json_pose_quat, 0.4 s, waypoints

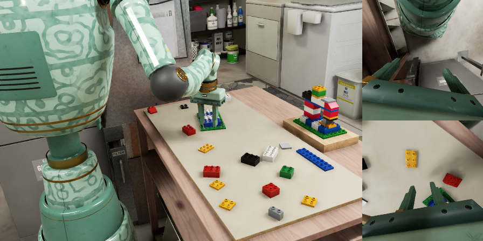R 152 -454 833, 2 1 -100, 41 91 1, 37. L 245 32 789, 0 0 -100, 0 100 0, 110. Base. Camera -903 -473 1321, 91 10 -41, 7 -99 -8
{"right": {"position": [0.152, -0.454, 0.833], "rotation": [0.008, 0.211, 0.978, 0.005], "gripper": 0.037}, "left": {"position": [0.245, 0.032, 0.789], "rotation": [0.001, 0.000, -1.000, 0.000], "gripper": 0.110}, "base": [0.000, 0.000, 0.000]}

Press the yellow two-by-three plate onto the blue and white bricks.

{"right": {"position": [0.089, -0.448, 0.807], "rotation": [0.006, 0.345, 0.939, 0.004]}, "left": {"position": [0.244, 0.032, 0.789]}}
